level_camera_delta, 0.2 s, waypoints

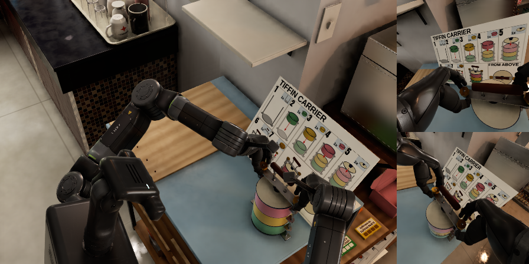R 276 890 592, -26 96 13, 44 0 90, 32, tips 15 23 124, 24 70 125, 6 70 125, -10 40 66, -21 39 60. L 195 892 711, 27 96 -13, -44 0 -90, 32, tips 15 -23 124, 23 -71 126, 6 -70 125, -10 -40 66, -22 -39 59. Base. Camera 1088, 1 73 69, 100 -1 0

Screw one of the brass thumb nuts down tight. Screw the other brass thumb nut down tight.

R500500500500500500501t500500500m500500500r500500500l501500500 L499499501500500500501t500500500i500500500m499500499r500500500l500500500 B500500500
